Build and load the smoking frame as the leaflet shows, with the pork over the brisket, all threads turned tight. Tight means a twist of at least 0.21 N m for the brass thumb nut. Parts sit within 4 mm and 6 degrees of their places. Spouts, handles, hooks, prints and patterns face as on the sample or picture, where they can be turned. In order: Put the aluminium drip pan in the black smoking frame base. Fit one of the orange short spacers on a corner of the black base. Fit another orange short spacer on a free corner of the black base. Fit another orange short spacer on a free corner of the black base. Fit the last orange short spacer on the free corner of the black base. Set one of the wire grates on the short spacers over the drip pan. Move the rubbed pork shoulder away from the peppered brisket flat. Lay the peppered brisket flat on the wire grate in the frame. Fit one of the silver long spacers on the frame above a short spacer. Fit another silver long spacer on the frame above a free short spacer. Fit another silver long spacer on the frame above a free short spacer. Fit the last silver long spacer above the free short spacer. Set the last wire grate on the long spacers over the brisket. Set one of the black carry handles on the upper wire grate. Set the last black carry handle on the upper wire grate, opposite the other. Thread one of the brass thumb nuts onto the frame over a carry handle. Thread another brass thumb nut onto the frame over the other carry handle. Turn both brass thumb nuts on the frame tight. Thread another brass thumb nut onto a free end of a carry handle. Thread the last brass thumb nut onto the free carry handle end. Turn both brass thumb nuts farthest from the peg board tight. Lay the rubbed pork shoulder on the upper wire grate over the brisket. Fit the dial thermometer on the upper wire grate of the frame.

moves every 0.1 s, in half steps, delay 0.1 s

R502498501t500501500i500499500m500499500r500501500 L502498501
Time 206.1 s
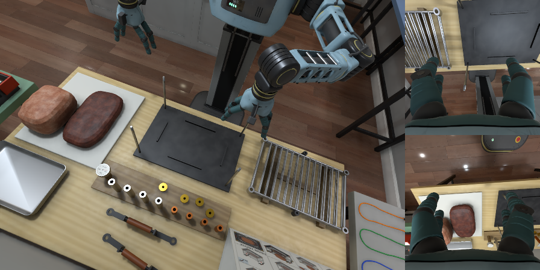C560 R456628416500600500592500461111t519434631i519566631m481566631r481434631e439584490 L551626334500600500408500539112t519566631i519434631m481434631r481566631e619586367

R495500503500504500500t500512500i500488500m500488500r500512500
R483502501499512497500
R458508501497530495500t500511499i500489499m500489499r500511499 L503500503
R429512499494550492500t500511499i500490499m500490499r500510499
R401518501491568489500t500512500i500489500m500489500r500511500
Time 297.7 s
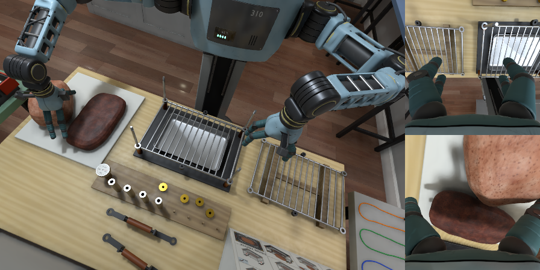C560 R397666354500600508486492599111t518407614i519600607m481594613r481406613e418586419 L564624314499600500406499533105t518561631i519439631m481439631r481561631e635578344

Ri500498502
Ri500496504
Ri500495505
R502498501
hold
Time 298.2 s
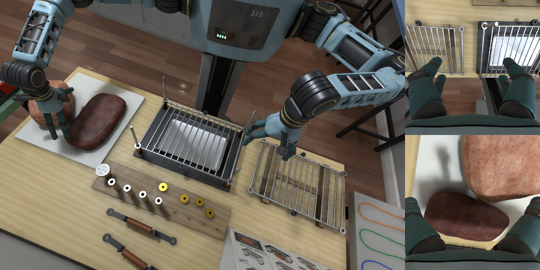C560 R398665355498599514485486598111t518407614i519594613m481594613r481406613e418587418 L564624314499600499406499533105t518561631i519439631m481439631r481561631e635578344

hold
hold
hold
R512494508498492499500
R527488515494482498500
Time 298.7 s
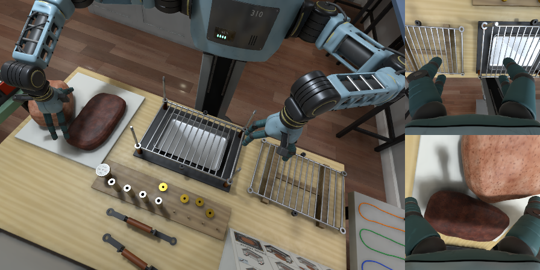C560 R398665355498599514485486598111t518407614i519594613m481594613r481406613e418587418 L564624314499600500406499533105t518561631i519439631m481439631r481561631e635578344

R551478530489460496500
R573470541485442495500
R587472554485422493500
R595482563486410491500e516496598
R592500566490402492500e519496589
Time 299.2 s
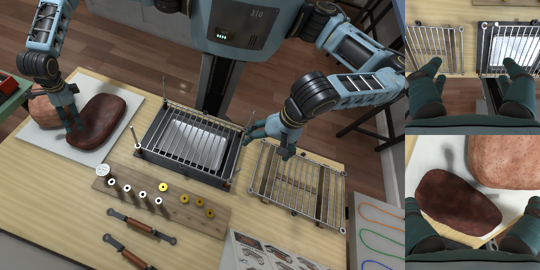C560 R408661361497600506454493589111t518407614i519594613m481594613r481406613e419585433 L564624314499600500406499533105t518561631i519439631m481439631r481561631e635578344

R585518566492400493500e519496576
R576538563496406494500e515494558
R565554558497416495500e511496537
R545568542499440496500e503498511
R527578526501464496500e496502488
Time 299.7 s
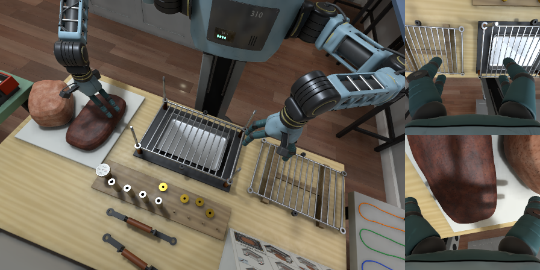C560 R423667372498600500411499546111t518407614i519594613m481594613r481406613e422584444 L564624314499600500406499533105t518561631i519439631m481439631r481561631e635579344

R515580513501482498500e491504472
R506574506e491508465
R505558504e495508471
R501538503t500506504i500494504m500494504r500506504
hold
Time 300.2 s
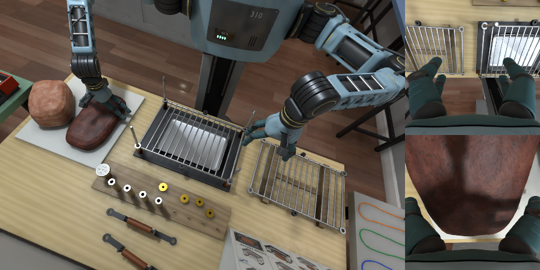C560 R425681374500600501406500535111t518407614i519593614m481594613r481406613e420585439 L564624314499600500406499533105t518561631i519439631m481439631r481561631e635579344

Rt500506504i500494504r500505504
R501504503t500501501i500494504m500494504r500506504
Rt500499499i500501500m500494503r500506503
R501502503i500501499m500494503
R501500503m500499501r500506503
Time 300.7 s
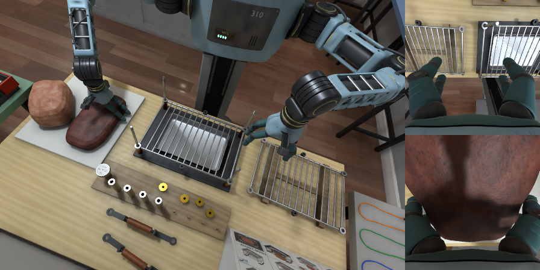C560 R425682374500600500406500535111t518412617i519590616m481585619r481415619e420585439 L564624314499600500406499533105t518561631i519439631m481439631r481561631e635579344

Ri500499500m500502499r500501500
R499500502t500507505i500491507m500488507r500510506
R499500502t500514508i500480512m500474512r500523510
R499498502t500521512i500469516m500464514r500534513
Rt500521510i500468513m500466510r500533510
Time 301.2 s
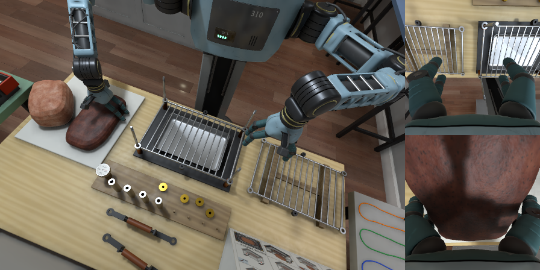C560 R425681374500600500406500535111t518418621i519583622m481576625r481425625e420585439 L564624314499600500406499533105t518561631i519439631m481439631r481561631e635579344

Rt500524509i500465510m500464509r500535509
R499504502t500529509i500461509m500460508r500540508
Ri500464508m500462507
Rt500534507i500455507m500457502r500544503
Rm500457500r500544500
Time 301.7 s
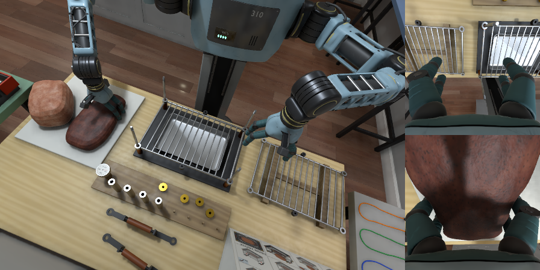C560 R425680374500600500406500535111t518433629i519566629m481561631r481438631e421585440 L565624314499600500406499533105t518561631i519439631m481439631r481561631e635579344

Ri500458505
Rt501528504i500459504m500460499r500541499
R499506504t501528503i500459503m500460498
R501496504500502500500r500539498
R505484504t501528503i500458503r500539498
R513472504503506499500i500458502m500461497r500539497
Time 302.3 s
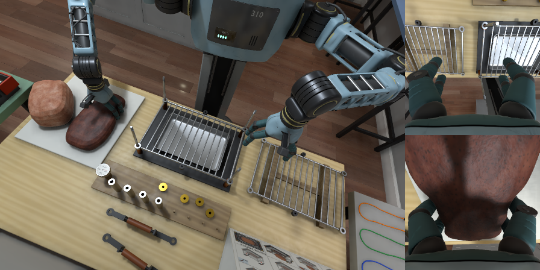C560 R425679374499600499407500536106t518440630i519562631m481554632r481445632e421585441 L565624314499600500406499533105t518561631i519439631m481439631r481561631e635579344

R523464506503510499500
R537468508502516501500t500527502m500461497r500538497
R547478510500520500500i500459501
R549496512500520500500i500458501
R541512510500516500500m500460497r500538497
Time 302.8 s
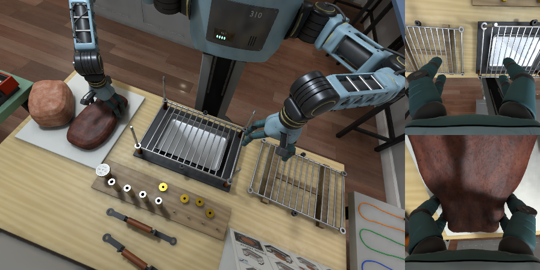C560 R430675375499600500410499543102t518443631i519561631m481554631r481448632e421584442 L564624314499600500406499533105t518561631i519439631m481439631r481561631e635579344

R527522507
R516526503i500459501m500461497r500537497
R509520503t501512503i500475504m500477502r500521502
R508512503t501484496i500508498m500513498r500485498
R505508504t501469486i500529485m500535484r500463484
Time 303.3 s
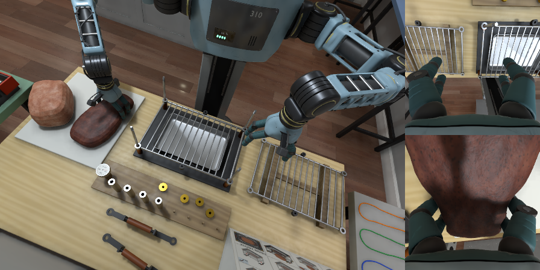C560 R434679376499600500413499548110t518439630i519565630m481559630r481443631e421585440 L564624314499600500406499533105t518561631i519439631m481439631r481561631e635579344

R505506504t501471482i500526483m500531482r500466481
Rt500479484i500518485m500523483r500475481
R502502501500500500500t500488488i500510490m500514487r500487488
R502498501t500496496m500505496r500498497
Rt500503503i500504496m500498502r500503502
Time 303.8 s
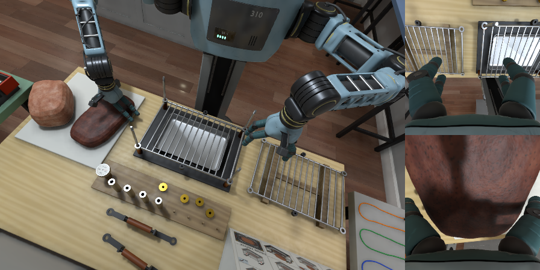C560 R434680376500600500412500548111t519403610i519597610m481599608r481402609e421585440 L564624314499600500406499533105t518561631i519439631m481439631r481561631e635579344

Ri500498503m500496504r500503503
Rt500502502i500496504
Ri500496504
hold
hold
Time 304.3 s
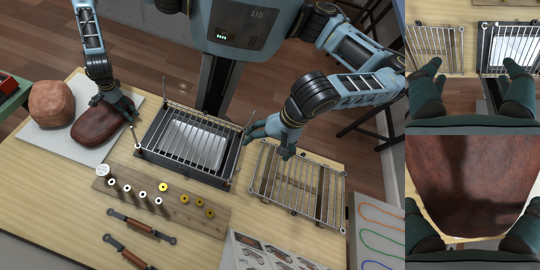C560 R434680376500600500412500548111t519405613i519595613m481594613r481405613e421585440 L564624314499600500406499533105t518561631i519439631m481439631r481561631e635579344

hold
R501482498
R496466492
R482456471500502500500
R467460447
R456478429
R456500424500502500500
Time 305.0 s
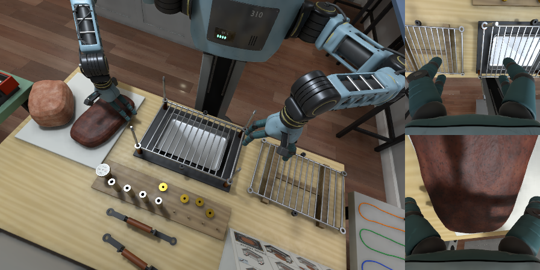C560 R431675371500600500413500549111t519405613i519594613m481594613r481405613e420585437 L564624314499600499406499533105t518561631i519439631m481439631r481561631e635579344

R467530442498502499500
R482550466
R493552489
R499540497t500506504i500494504m500494504r500506504
hold
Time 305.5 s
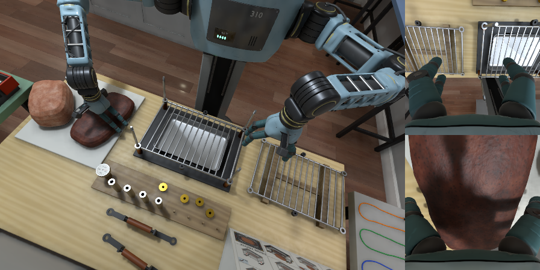C560 R426681362501600500413500550111t519406613i519594613m481594613r481406613e418587428 L564624314499600500406499533105t518561631i519439631m481439631r481561631e635579344

Rt500505504i500494504m500494504r500506504
Rt500506503i500494503m500494503r500506503
R501504503t500506503i500494503m500501500r500499500
Rt500506503i500499500m500502499r500498499
R501502503t500502502i500495503m500494504r500506504
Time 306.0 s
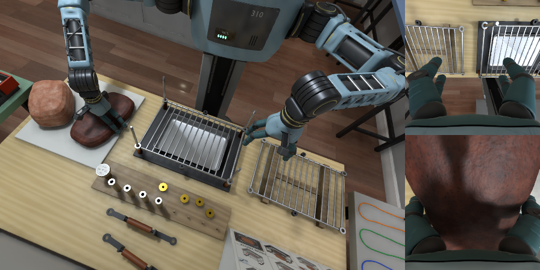C560 R426682362500600500413500550111t519417620i519584620m481590617r481410617e418587427 L565624314499600500406499533105t518561631i519439631m481439631r481561631e635579344

Rt500509505i500483509m500479512r500521512
R501500503t500519509i500470513m500468516r500532516
Rt500522510i500465513m500464515r500536515
R501502503t500524509i500463511m500462512r500537512
Rt500522508i500465509m500465509r500535509
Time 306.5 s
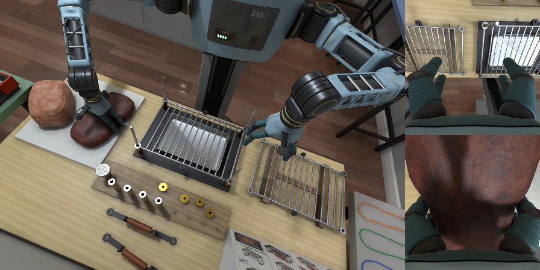C560 R426681362500600500413500550111t519427626i519572626m481574626r481426626e418587428 L565624314499600499406499533105t518561631i519439631m481439631r481561631e635579344

R499504502t500521507i500466508m500466508r500534508
Rt500533508i500453507m500453507r500547507
R499504502t500535506i500451504m500451505r500549505
Rt500533505
Ri500455502m500456503
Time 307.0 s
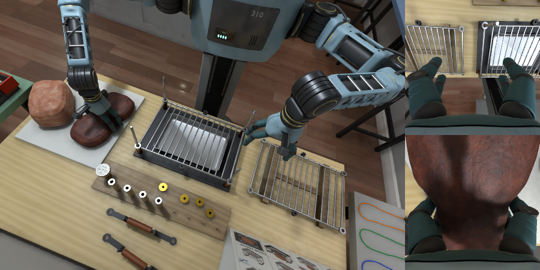C560 R426680362500600499413501550106t518439630i519562631m481562630r481438631e418587428 L565624314499600500406499533105t518561631i519439631m481439631r481561631e635579344

Rt500530503i500456501m500456502r500544502
Rr500543501
Rt500529502i500456500
Rt500529502i500456500m500456501r500543501
R499506504i500456500r500543500
R499498504t500529502m500455501
R499486504i500456499m500456500
R499468504
R501450504t501529501m500456500r500542499
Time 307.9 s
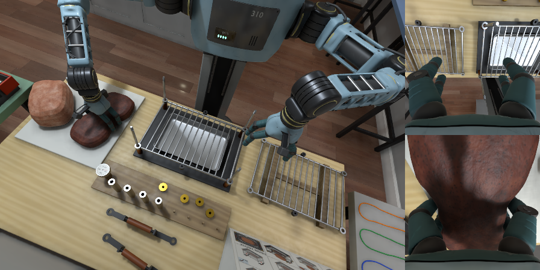C560 R426679362500600500413500550100t518442631i519558631m481560631r481441631e418587429 L564624314499600500406499533105t518561631i519439631m481439631r481561631e635579344

R501434503i500457499r500543499
R501424503
R503420503i500457498m500457499e506496527
R504408501t500528501i500457498m500457499e506498525
R511396499500492500500i500457498r500541498e507500523
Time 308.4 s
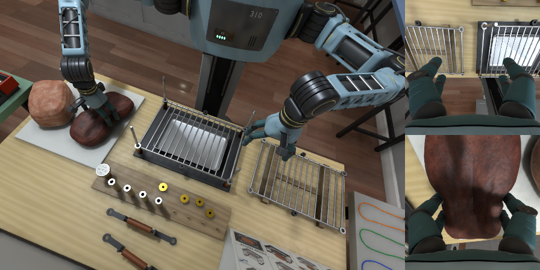C560 R425669362500600500413500550096t518444631i519557631m481557631r481444632e419586434 L564624314499600500406499533105t518561631i519439631m481439631r481561631e635579344

R516384497500484500500m500458498e505498516
R526376498500472500500e505500510
R531370496500464500500
R535366495500458500500t500528500
R537364496502454501500
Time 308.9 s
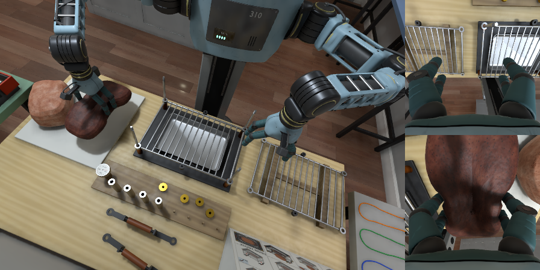C560 R428648361501600500407501537095t518445631i519556631m481556631r481445632e420585438 L564624314499600500406499533105t518561631i519439631m481439631r481561631e635579344

R540366494502452501500m500458498r500541497
R540368494502452501500t501527500i500457497
R549372491500450500500
R561380489500448500500
R577394485500444500500
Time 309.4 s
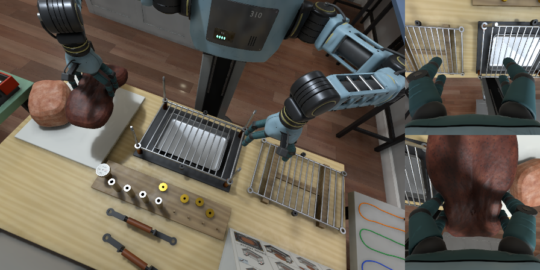C560 R436625360500600500400500507093t518446631i519556631m481556631r481446632e419584432 L564624314499600500406499533105t518561631i519439631m481439631r481561631e635579344

R592410482500444500500
R606432479500444500500
R617452478500446500500
R624474476500448500500
R626492477500450500500t500527500e511474403
